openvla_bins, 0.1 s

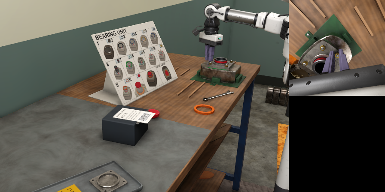R 313 -183 1548, 0 92 38, -55 -32 77, 13. Base. Camera 1360, 0 -93 -38

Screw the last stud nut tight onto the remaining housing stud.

128 128 129 129 165 143 25 128 128 128
